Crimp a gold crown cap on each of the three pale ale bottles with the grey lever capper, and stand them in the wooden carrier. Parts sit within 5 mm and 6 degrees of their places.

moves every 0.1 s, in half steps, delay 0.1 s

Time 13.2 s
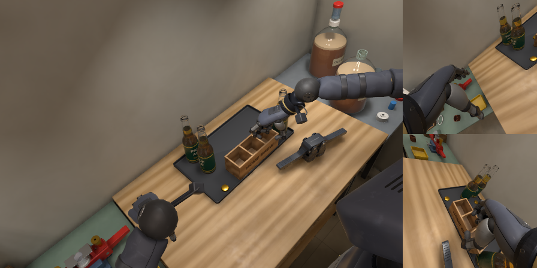C547 R530696411499599489401500515026t517518607i516575608m506544574r490540566l479540559e635641398 L451675332500600500562500421096t515512623i521394624m504394625r487393622l472396602e432660246

R411472537500462500500t500501500i500501500m500500501r500500501l500499501
R413476543498462501500i500502501m500500501r500500501
R414494548500464503500e377516515
R418520547501466502500e373524506
R435554537500472500500e390542498
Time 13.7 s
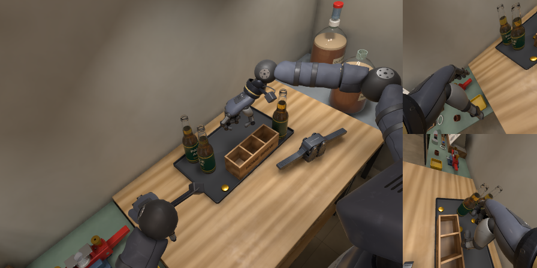C547 R506692421502599488402500480025t516519607i517575608m506544575r490540566l479539560e604642405 L451675332500600500562500421096t515512623i521394624m504394625r487393622l472396602e432660246

R456584527500482500500e419554494
R480600517501492502500e458554496
R493604507
R500604503
R500598500
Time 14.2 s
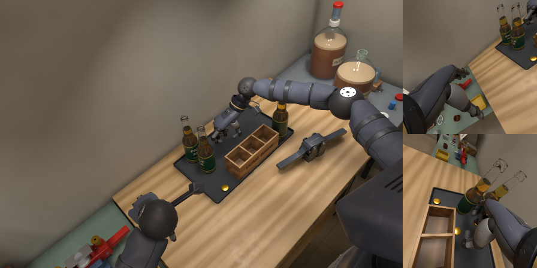C547 R497716426504599488405500469025t516519607i517575608m506544575r490540566l479539560e585656404 L451675332500600500561500421096t515512623i521394624m504394625r487393622l472396602e432661246

R501580502
R501558502
R500530500e495510496
R502512499
R500500500
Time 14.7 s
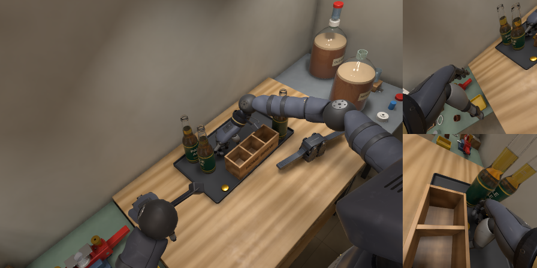C547 R497732426503599488405500469025t516519607i517575608m506544575r490540566l479539560e582666402 L451675332500600500562500421096t515512623i521394624m504394625r487393622l472396602e432661246

hold
hold
R500518500500498500500
R500534500
R501542502
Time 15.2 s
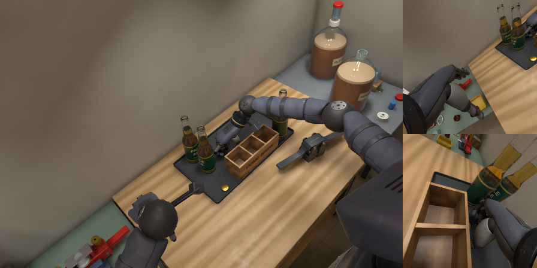C547 R497735426504599488405500468025t516519607i517575608m506544575r490540566l479539560e582667402 L451675332500600500562500421096t515512623i521394624m504394625r487393622l472396602e432661247

R500536503
R500520500
hold
Rt499500500
hold
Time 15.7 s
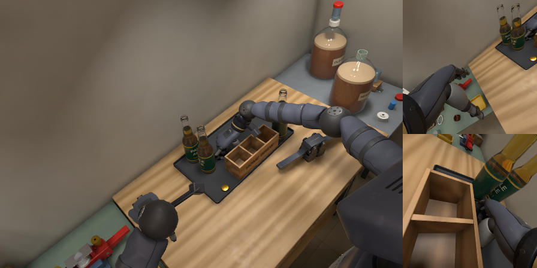C547 R497740426503599489405500468025t517519606i517575607m506544575r490540566l479539560e580671400 L451675331500600500561500421096t515512623i521394624m504394625r487393622l472396602e432661247

Rt500504500i500496500
Ri500495500
hold
Ri500495500
R499506498i500495500
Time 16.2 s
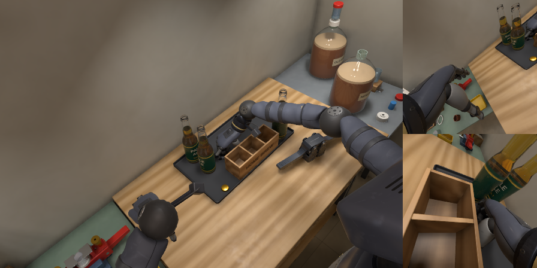C547 R497740426504599489405500468021t517520606i517570607m506544575r490540566l479539560e580671400 L451675332500600500561500421096t515512623i521394624m504394625r487393622l472396602e432661247

hold
Rt500505500i500495500
Ri500495500
Rt500505500
Rt500501500i500499500
